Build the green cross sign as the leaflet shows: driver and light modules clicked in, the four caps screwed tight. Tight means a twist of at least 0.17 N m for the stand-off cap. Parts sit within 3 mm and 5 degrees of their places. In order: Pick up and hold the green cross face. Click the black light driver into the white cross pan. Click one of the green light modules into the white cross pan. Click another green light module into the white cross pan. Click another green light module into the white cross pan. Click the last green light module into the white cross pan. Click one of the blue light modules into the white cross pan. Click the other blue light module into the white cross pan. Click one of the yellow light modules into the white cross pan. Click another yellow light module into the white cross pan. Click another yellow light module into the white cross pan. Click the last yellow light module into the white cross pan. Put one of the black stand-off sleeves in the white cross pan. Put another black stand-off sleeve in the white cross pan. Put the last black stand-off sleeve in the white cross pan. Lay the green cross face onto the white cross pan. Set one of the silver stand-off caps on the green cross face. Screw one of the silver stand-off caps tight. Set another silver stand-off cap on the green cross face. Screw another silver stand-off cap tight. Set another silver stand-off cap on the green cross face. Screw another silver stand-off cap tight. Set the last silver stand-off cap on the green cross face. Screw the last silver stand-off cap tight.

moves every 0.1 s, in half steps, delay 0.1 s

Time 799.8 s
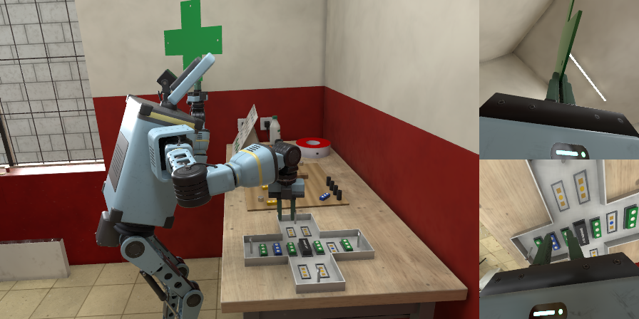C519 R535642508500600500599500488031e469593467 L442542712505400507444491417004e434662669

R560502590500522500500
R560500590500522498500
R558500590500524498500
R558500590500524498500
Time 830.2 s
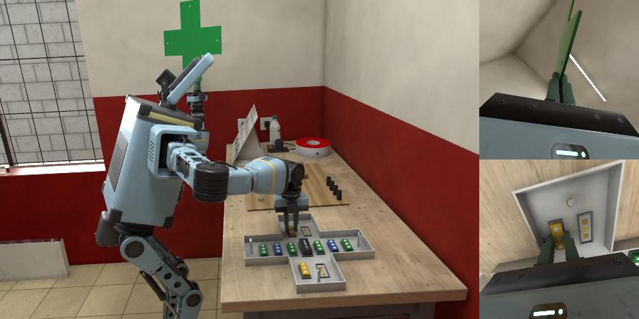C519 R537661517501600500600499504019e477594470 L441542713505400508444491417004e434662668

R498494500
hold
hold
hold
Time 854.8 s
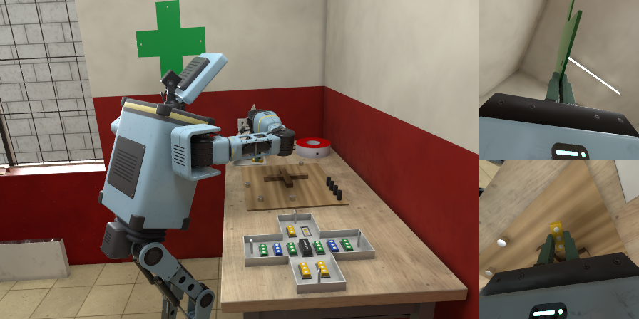C519 R515641655500600500539500592019e539598580 L416542708503400508469491405004e421662664

R545492410500522500500
R543500405498524499500
R540500402500524500500
R534500400500524500500
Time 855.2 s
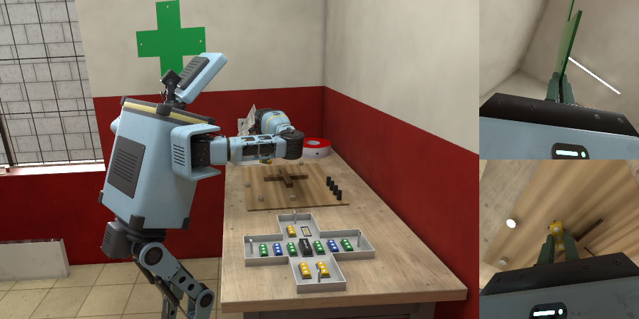C519 R525640636501600500555499584019e545598558 L416542708503400509469491405004e421662664

R531500396497524501500
R527500397497524501500
R523500396500524500500
R521500395500524500500
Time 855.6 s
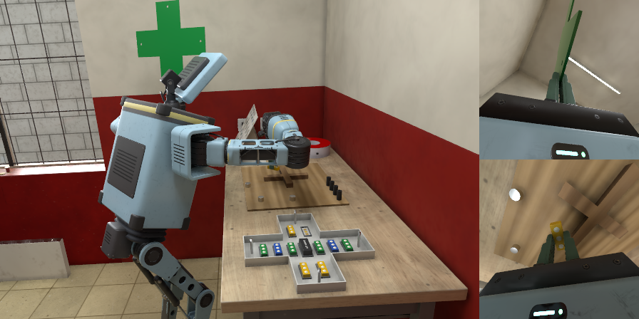C519 R532640613500600500569500572019e544598535 L416542708503400508469491405004e421662664

R521500395500522500500
R522500397498522499500
R528500400498524499500
R532500401499524502500
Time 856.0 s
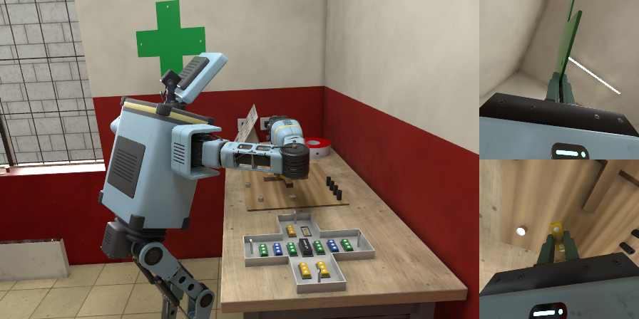C519 R537640591501600500581499559019e537597511 L416542708503400508469491405004e421662664

R532500399499524502500
R531500396498524499500
R527500397498524499500
R520500397500524500500
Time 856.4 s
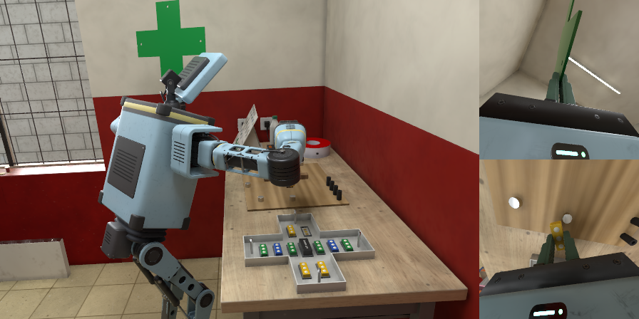C519 R544640569500600500590500543019e524594492 L416542708503400508469491405004e421662664

R515500395500524500500e424488428
R509500395500524500500e419492435
R504500395500524500500e420492445
R504500395498524499500e422492452
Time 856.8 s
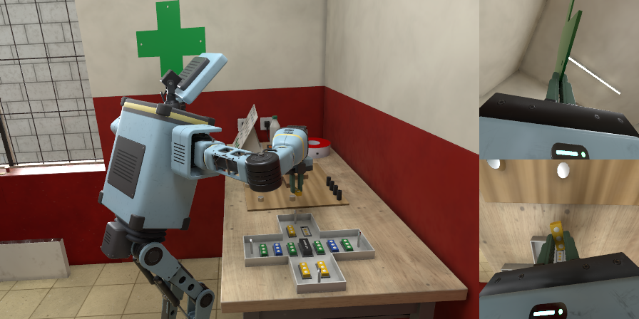C519 R547640546500600500596500526019e507591477 L416542708503400509469491405004e421662664

R509504399498522499500e427492461
R513508407500520500500
R513524424500518500500
R512538445500514500500
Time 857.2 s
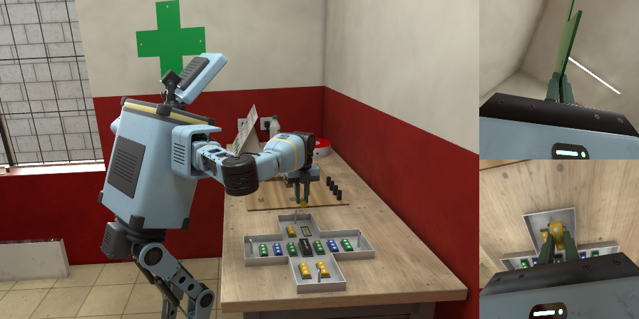C519 R549641525500600500599500510019e493589470 L416542708503400509469491405004e421662664

R508552467
R505556485500502500500
R503548497e504506501
R500534500e504508501
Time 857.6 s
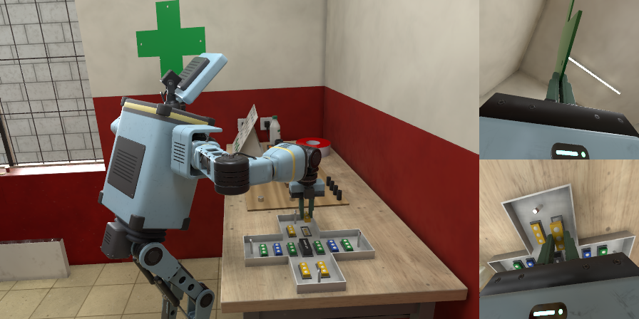C519 R551653519500600500600500505019e492589470 L416542708503400509469491405004e421662664

R500518500
hold
hold
hold
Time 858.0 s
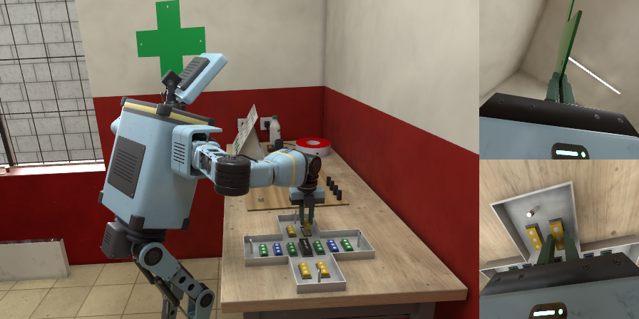C519 R551656519500600500600500505019e492589470 L416542708503400508469491405004e421662664

hold
R499512497
R498524495
R498522495
R499512496
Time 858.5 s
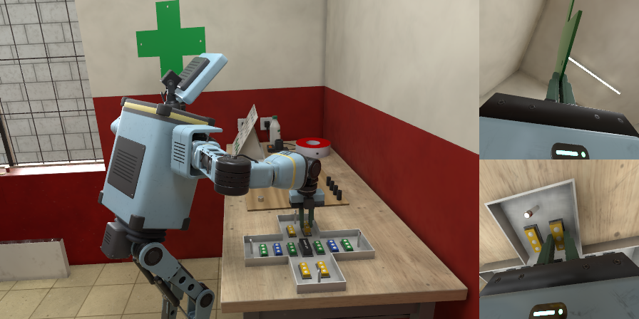C519 R550660518500600500600500505019e492589470 L416542708503400509469491405004e421662664

R499508496
R499510496
R501520498
R500528500
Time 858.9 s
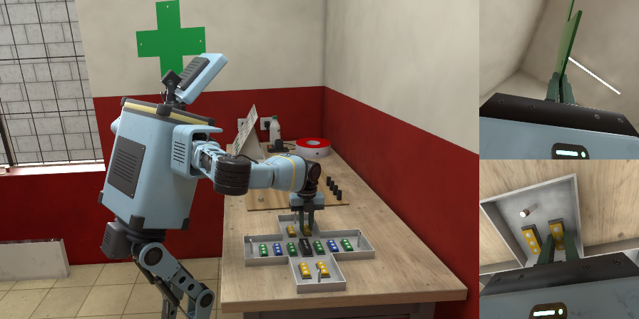C519 R550661517500600500600500505019e492589470 L416542708503400508469491405004e421662664

R499528502
hold
R500526500499500502500
hold
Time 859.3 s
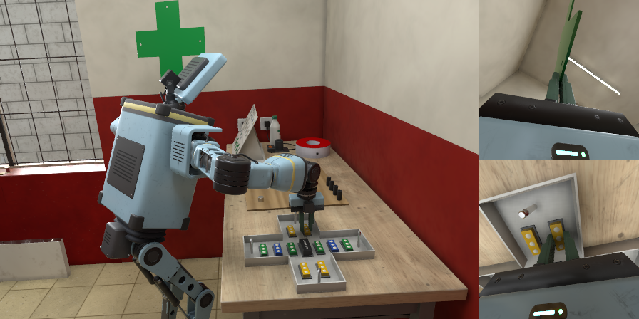C519 R550662517501600500600499505019e492589470 L416542709503400509469491405004e421662664

hold
R500530500
R500532500
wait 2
R500514500
R500498500e500506500
R500494500
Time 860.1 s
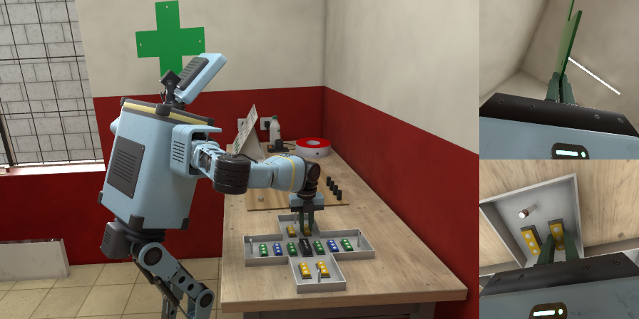C519 R550662517501600500600499505019e491589470 L416542708503400509469491405004e421662664

hold
hold
hold
R499494502500500500510
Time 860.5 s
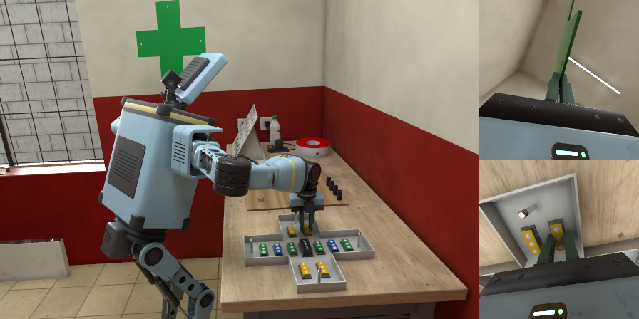C519 R550662517501600500600499505019e491590470 L416541708503400508469491405004e421662664

R497494501500500500509
hold
R498500499499500502500
R501502498
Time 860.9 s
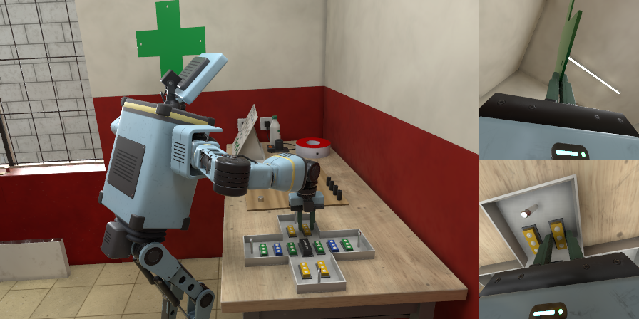C519 R550661518501600500600499505028e491589470 L416542708503400508469491405004e421662664

hold
hold
hold
R500484500
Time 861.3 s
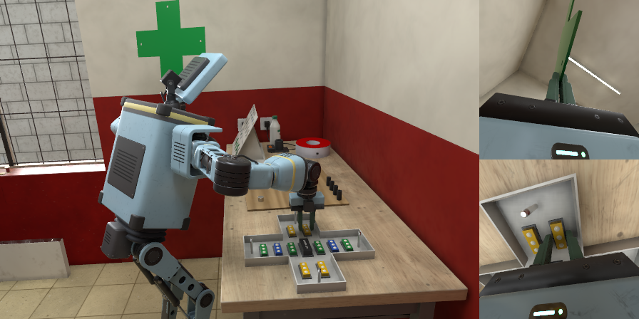C519 R550661518500600500600500505028e491589470 L416542708503400509469491405004e421662664

R500466500
R501446503
R505434510500502500500
R514436526500508500500e523506508
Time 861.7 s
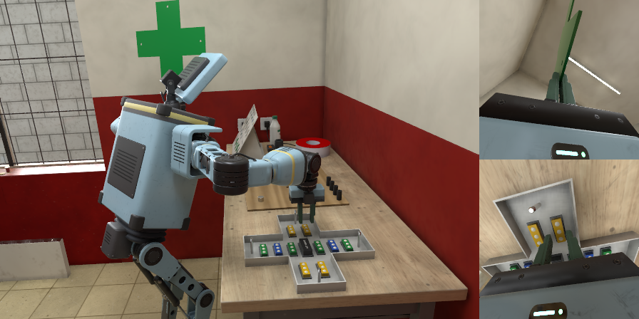C519 R551650519500600500600500504028e491588470 L416542708503400508469491405004e421662664

R522448544500512500500e546510519
R534468564500516500500e564510528
R542486579500520500504e579508539
R546496589500522500500e588510551
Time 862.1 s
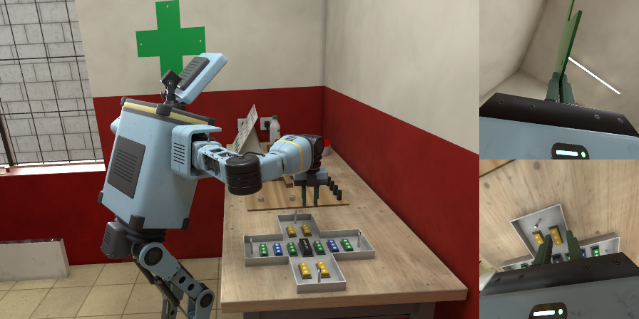C519 R557642532500600500600500493032e504590476 L416542708503400508469491405004e421662664

R549500594500522500500e589514560
R548500596500522500500
R548500596500524500500
R549500594501524498500
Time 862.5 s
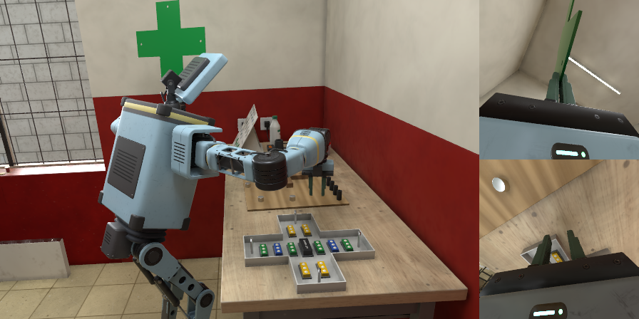C519 R568642553500600500597500475032e523594490 L416542708503400509469491405004e421662664

R549502594501522498503
R549500594500522500500e559510583
R547500594500524500500e553506587
R549500594501524498500e548504592
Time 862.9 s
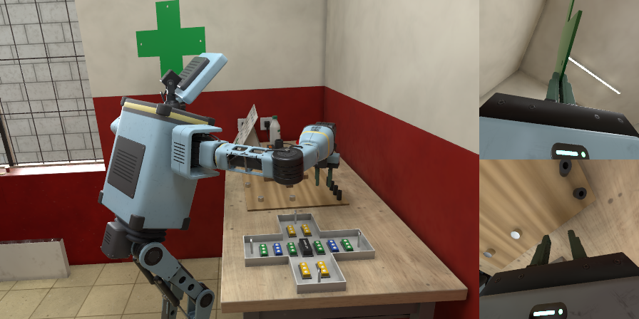C519 R578642573499600500591500459035e536596509 L416541708503400508469491405004e421662664

R549502594501522498500
R548502592501522498500
R543506586500522500500
R536512571500518500500
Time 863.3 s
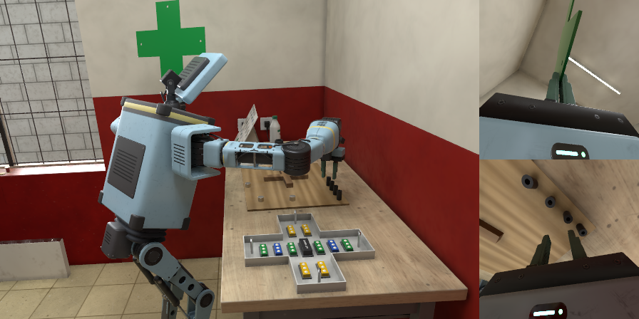C519 R588643593499600500583500444035e544598531 L416542708503400509469491405004e421662664

R530518553501514498500
R520522533501508498500
R511520517501504498500
R504512506
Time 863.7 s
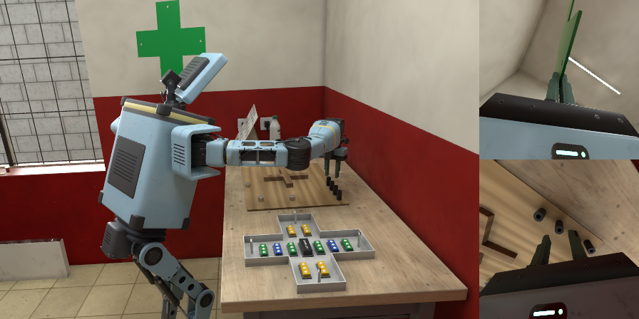C519 R592647602500600500578500438035e545599541 L416542708503400509469491405004e421662664

R500506500
hold
hold
hold
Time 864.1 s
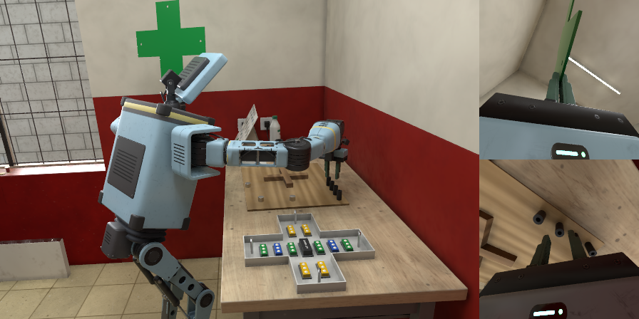C519 R592647602500600500578500438035e545599541 L416542708503400508469491405004e421662664

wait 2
R500504500
R501512498
R501522498
R501528498
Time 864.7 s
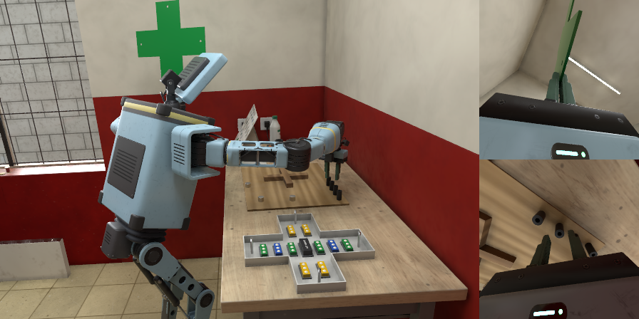C519 R592650602500600500578500438035e545600541 L416542708503400509469491405004e421662664

R500528500
R500522500
R500512500
hold
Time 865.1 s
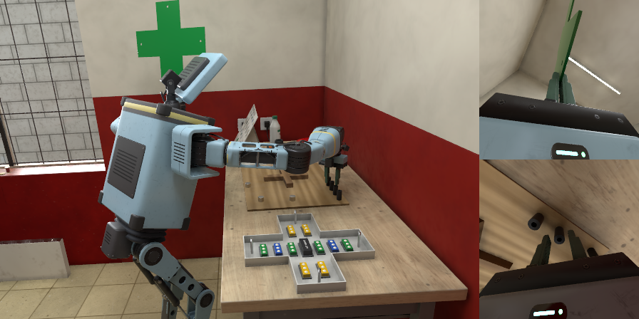C519 R592655602500600500578500438035e545602541 L416542708503400509469491405004e421662664

hold
R500500500500500500465
hold
hold
hold
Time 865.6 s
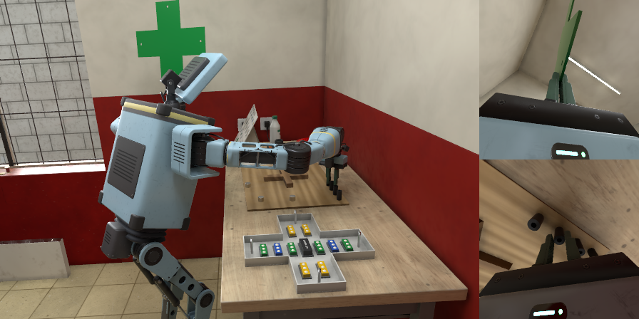C519 R592655602500600500578500438019e545602541 L416542708503400508469491405004e421662664

hold
hold
R501484498
R501464498
R499442497
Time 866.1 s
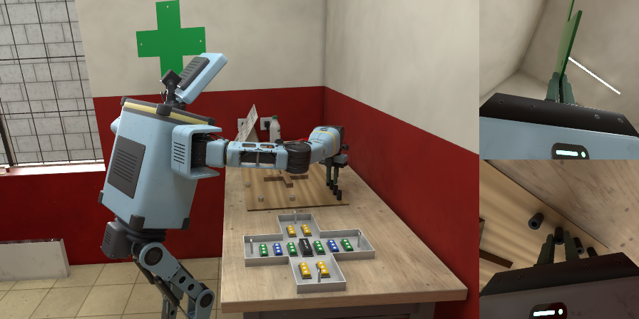C519 R593651601500600500578500438019e545601541 L416542708503400509469491405004e421662664

R494432494
R484432479500504500500
R473442463500508500500
R461460443500512500500
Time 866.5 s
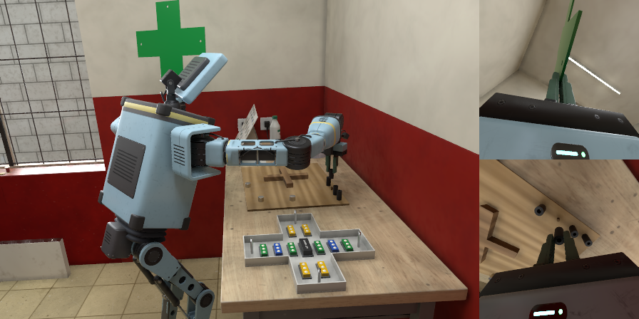C519 R589637597501600500577500436019e545596535 L416542708503400509469491405004e421662664

R451478429499516502500
R443494417499518502500
R438500414500520500500
R436502413499520502500
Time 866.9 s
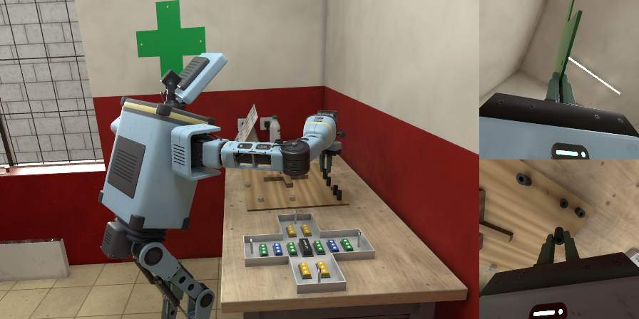C519 R578634580501600500568499426019e539596515 L416542708503400509469491405004e421662664

R437500411499518502500
R438500412499518502500
R438500414499520502500
R436502413499520502500
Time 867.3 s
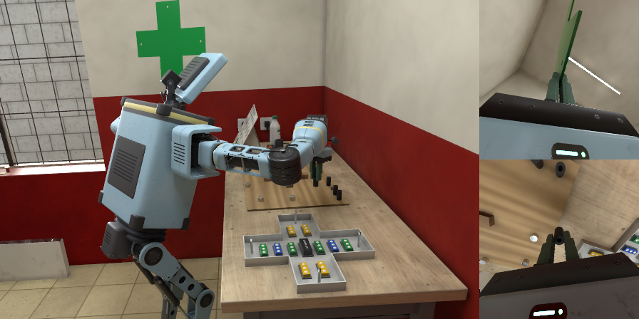C519 R564634561500600500556500417019e527594495 L416542708503400509469491405004e421662664

R438502412500520500500
R438500412500518500500e417492425
R439502416502518501500
R448506428501516503500
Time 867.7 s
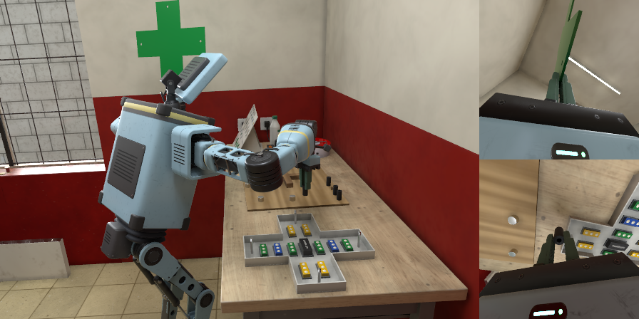C519 R551634543501600500544500410019e509592479 L416542708503400509469491405004e421662664

R458510440499512502500
R470514459499508502500
R483512477500506500500
R493508489
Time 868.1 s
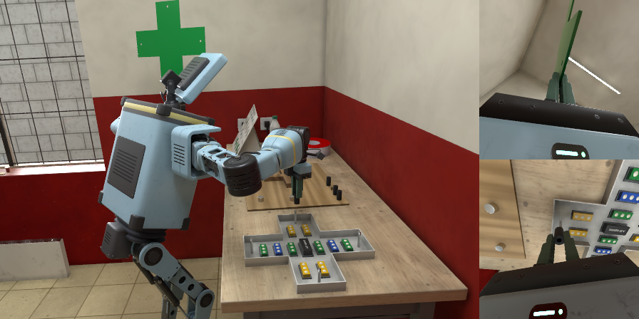C519 R544637533500600500537500407019e497590472 L416542708503400508469491405004e421662664

hold
hold
hold
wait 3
R500514500
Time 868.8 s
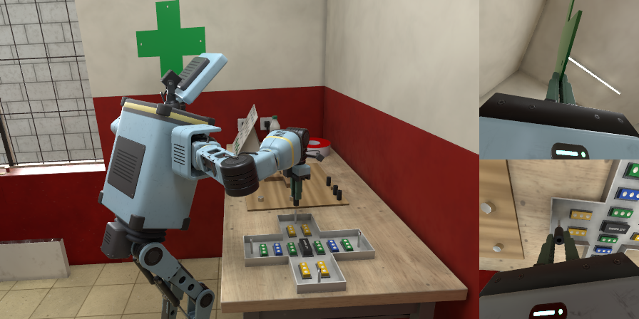C519 R544637533500600500537500407019e496590472 L416542708503400509469491405004e421662664

R500526500
R498524499e498504499
R496514499e498508499
R496510499
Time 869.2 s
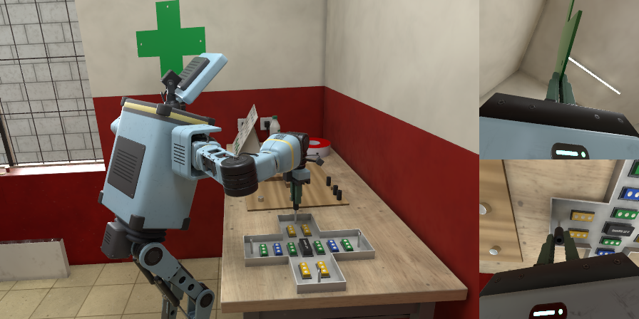C519 R543642533500600500537500407019e496591472 L416542708503400508469491405004e421662664

R496512499
R498514499
R502516501
hold
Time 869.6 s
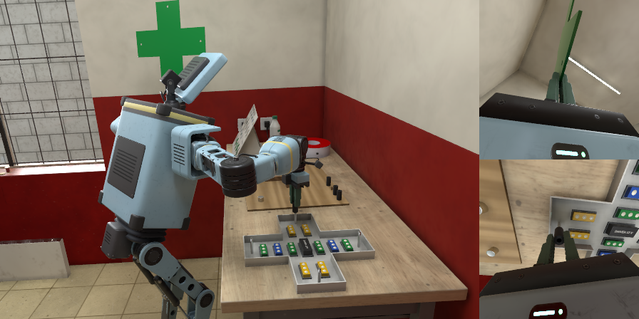C519 R543645533500600500537500407019e496591471 L416542708503400509469491405004e421662664

hold
hold
R500518500
R500536500
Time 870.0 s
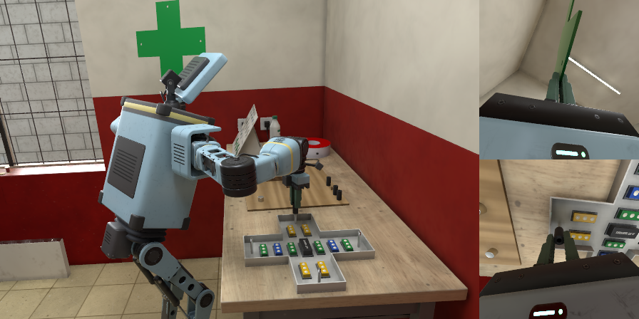C519 R543647533500600500537500407019e496590471 L416542708503400508469491405004e421662664

R500548500
R500548500
R500536500
R500520500
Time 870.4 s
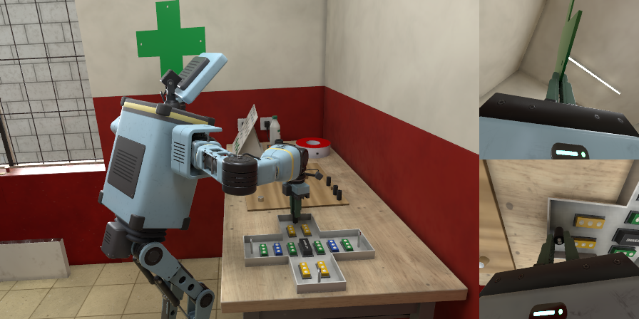C519 R543656533500600500537500407019e497590472 L416542708503400509469491405004e421662664

R500508500
hold
hold
R500508500500500500510
R500508500500500500509
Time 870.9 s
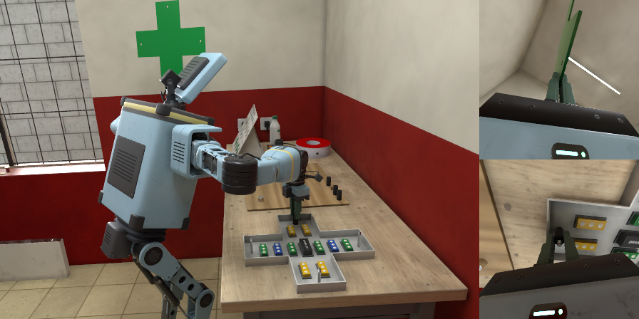C519 R543656533500600500537500407020e497590472 L416542708503400509469491405004e421662664

hold
hold
hold
hold
R497490501
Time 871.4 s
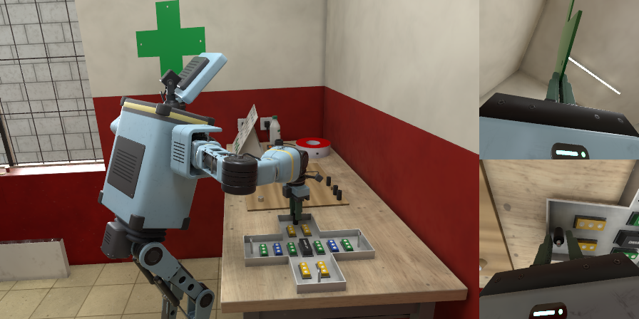C519 R543656532500600500537500407027e496590472 L416542708503400509469491405004e421662664

R499472502e498506499
R506452506e507506505
R515442516e520506509
R529448532e542504519
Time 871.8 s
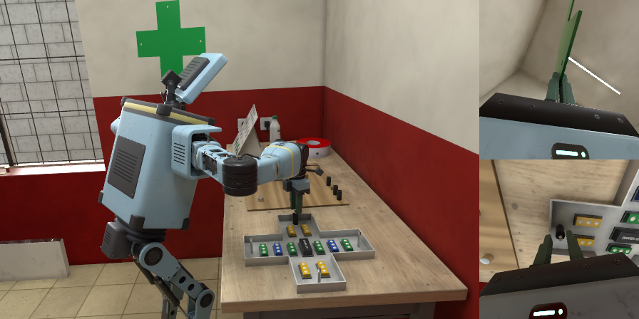C519 R545647534500600500537500407028e498591473 L416542708503400509469491405004e421662664

R542460547500500500503e564510534
R557478561
R567492573500500500503
R571500579
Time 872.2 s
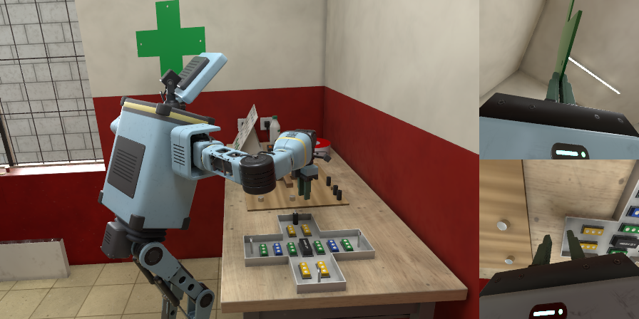C519 R556642547500600500537500407034e514592482 L416542708503400508469491405004e421662664

R573500580
R571500579
R571500579500500500500
R571500579
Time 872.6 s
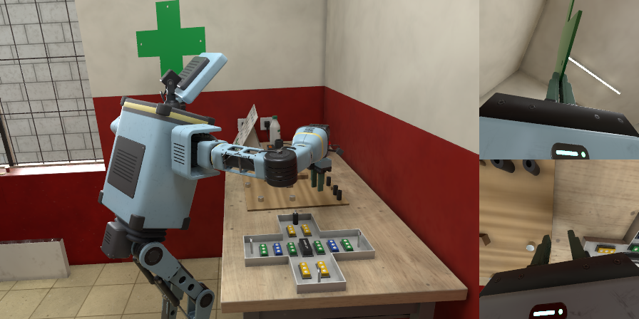C519 R572642565499600500537500407034e530595500 L416542708503400509469491405004e421662664

R571500579
R569504578
R567506573
R555512560e528498576
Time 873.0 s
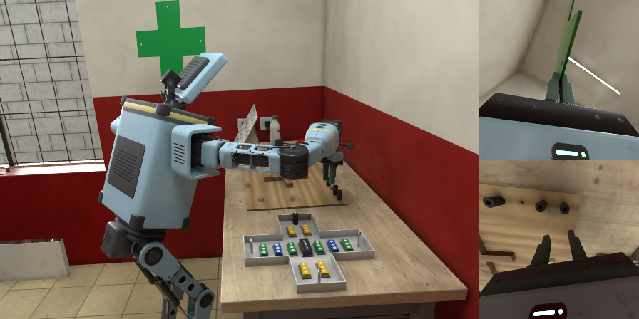C519 R587642582499600500537500407034e541597521 L416542708503400509469491405004e421662664

R543518545
R528520527
R515520512
R506514502
